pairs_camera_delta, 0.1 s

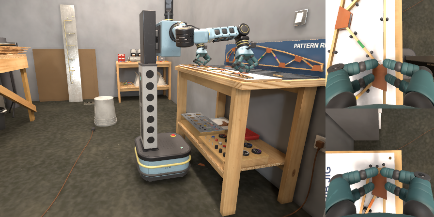R 429 -182 1016, 10 99 -14, -97 6 -23, 3, tips 19 -10 107, 19 9 105, -19 17 110, -19 -19 110. L 305 -323 1510, 10 99 -14, -97 6 -23, 7, tips 19 12 106, 19 -11 105, -19 -18 110, -19 18 110. Base. Camera 998, 0 -96 -28

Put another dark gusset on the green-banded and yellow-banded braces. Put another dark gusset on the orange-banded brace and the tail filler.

R: grip=-1 index index_x=+0 index_y=+0 index_z=+0 middle middle_x=+0 middle_y=-9 middle_z=-5 ring ring_x=+0 ring_y=+9 ring_z=-5 | L: position x=+0 y=+10 z=-3 rotation rx=+1.8 ry=-0.5 rz=+0.1 grip=-1 thumb thumb_x=+0 thumb_y=+0 thumb_z=+0 index index_x=+0 index_y=+0 index_z=+0 middle middle_x=+0 middle_y=+8 middle_z=-5 ring ring_x=+0 ring_y=-8 ring_z=-5 | base forward=+0 left=+0 turn_left=+0.0
